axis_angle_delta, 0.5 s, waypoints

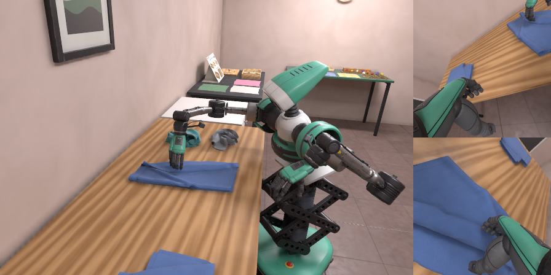R 624 -121 851, -9 -33 -94, 38 86 -34, 75, tips 15 1 124, 21 92 125, 4 92 125, -12 92 121, -27 90 109. L 401 434 966, 0 1 -100, -98 20 0, 75, tips 15 -2 124, 21 -92 125, 4 -92 125, -13 -92 122, -28 -94 108. Base. Camera 974 1170 1540, -32 -86 -39, -94 33 3

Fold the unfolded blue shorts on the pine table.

right position: 0.0 -0.1 -0.9; rotation: -0.05 0.59 -0.81 0.1; gripper: 7.6; thumb: 0.0 -0.1 0.0; index: 0.0 0.0 0.0; middle: 0.1 0.1 0.0; ring: 0.0 0.0 0.0; little: -0.1 0.3 -0.1
left position: 0.0 0.0 0.0; thumb: 0.0 0.1 0.0; index: 0.0 0.0 0.0; middle: 0.0 0.0 0.0; ring: 0.0 0.0 0.0; little: 0.0 0.0 0.0
base: 0.0 0.0 0.0
